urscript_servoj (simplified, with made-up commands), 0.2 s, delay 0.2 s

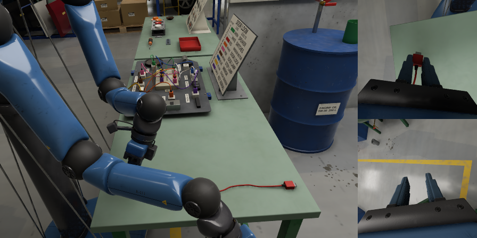R joints 20 24 78 -11 -61 -131, 670 -475 67, 55 -38 -75, -81 -45 -37, 37. L joints -48 24 87 26 -111 50, 336 -208 82, -32 -25 -91, 8 95 -29, 23. Torso joints 717. Base. Camera 561 -708 634, -12 82 -56, 99 12 -4
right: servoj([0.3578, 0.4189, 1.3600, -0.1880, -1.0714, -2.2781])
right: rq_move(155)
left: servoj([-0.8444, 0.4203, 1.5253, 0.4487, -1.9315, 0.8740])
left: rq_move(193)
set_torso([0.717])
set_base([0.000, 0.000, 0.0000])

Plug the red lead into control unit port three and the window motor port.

right: servoj([0.1856, 0.3983, 1.3412, -0.2064, -0.9383, -2.4741])
left: servoj([-0.8243, 0.2792, 1.7791, 0.2890, -1.8470, 0.5701])
left: rq_move(255)
set_base([0.000, 0.000, 0.0002])
